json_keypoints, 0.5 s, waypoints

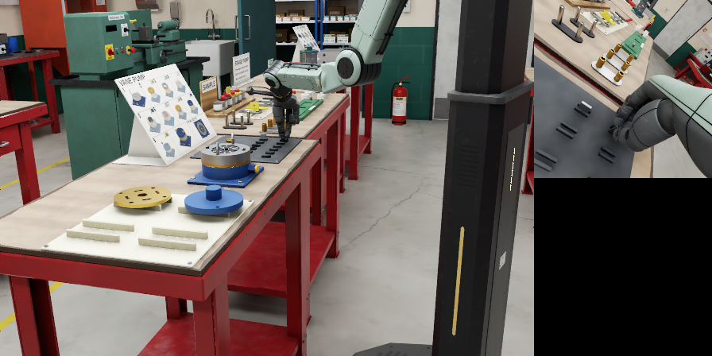R 641 -244 29, 2 -5 -100, 35 -93 5, 0, tips 19 45 148, 31 65 150, 8 64 150, -13 48 76. Base. Camera -507 1352 490, 58 -76 -30, -80 -60 -2
{"arm": {"points": [638.5, -237.5, 148.6, 637.2, -234.3, 28.3, 644.3, -252.9, 29.4], "thumb": [19.4, 45.2, 148.3], "index": [30.6, 64.6, 149.7], "middle": [8.1, 63.9, 150.5], "ring": [-13.4, 48.4, 76.1]}, "base": [0.0, 0.0, 0.000]}

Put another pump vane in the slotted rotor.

{"arm": {"points": [637.8, -234.8, 157.9, 636.5, -231.6, 37.5, 643.9, -250.2, 38.6], "thumb": [20.5, 57.0, 144.4], "index": [29.6, 60.2, 148.0], "middle": [7.2, 56.5, 146.5], "ring": [-13.4, 49.4, 71.1]}}
